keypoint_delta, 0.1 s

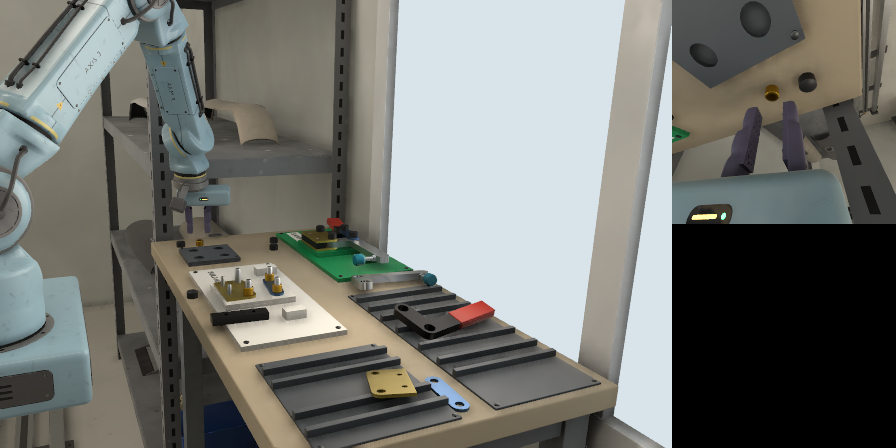R -289 318 1239, -2 99 17, -99 1 -17, 23. Base. Camera 352, 1 24 97, 100 -3 0

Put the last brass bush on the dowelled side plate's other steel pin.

R501506500500500499500500500 B500500500
